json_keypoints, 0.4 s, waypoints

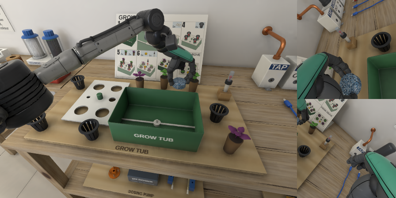R 398 -329 291, 0 0 -100, 100 0 0, 96, tips 15 -12 123, 21 106 124, 4 106 125, -13 107 122, -28 104 102. L 617 -53 112, 1 0 -100, -40 92 0, 42, tips 15 -18 124, 24 -75 126, 6 -75 125, -10 -41 58, -21 -41 53. Base. Head 6 29. Camera 173 9 389, 77 9 -63, 10 -100 -2
{"right": {"points": [397.9, -329.5, 411.2, 340.0, -329.3, 291.1, 456.0, -329.5, 291.2], "thumb": [15.0, -12.0, 123.1], "index": [21.1, 105.6, 124.2], "middle": [3.9, 106.3, 125.3], "ring": [-12.5, 106.7, 121.6], "little": [-28.2, 104.3, 102.2]}, "left": {"points": [615.9, -53.1, 232.5, 604.7, -24.4, 112.5, 629.3, -81.1, 112.5], "thumb": [15.4, -18.3, 124.4], "index": [23.5, -74.7, 125.7], "middle": [6.0, -75.3, 125.0], "ring": [-9.7, -40.5, 58.2], "little": [-21.5, -40.5, 52.7]}, "base": [0.0, 0.0, 0.000], "head": [0.098, 0.500]}

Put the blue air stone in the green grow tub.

{"right": {"points": [398.1, -329.1, 411.4, 340.2, -328.8, 291.3, 456.2, -329.0, 291.4]}, "left": {"points": [568.2, -23.3, 260.4, 564.3, 0.2, 140.4, 574.1, -46.5, 140.4], "thumb": [16.2, -27.9, 123.2], "index": [23.6, -70.7, 124.6], "middle": [6.1, -71.2, 124.2], "ring": [-9.7, -41.3, 57.0], "little": [-21.1, -40.4, 52.8]}, "base": [0.0, -0.6, 0.000], "head": [0.081, 0.502]}
